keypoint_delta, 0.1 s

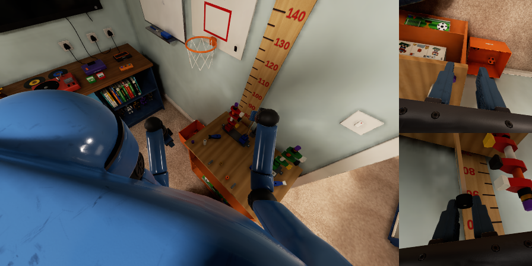R 317 590 472, 21 75 62, -95 0 31, 23. L -178 720 381, 14 98 11, -64 0 76, 36. Base. Camera 1593, 0 85 53, 100 0 0

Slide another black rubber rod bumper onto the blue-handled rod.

R500515500478501508522501493 L500500500 B500500500
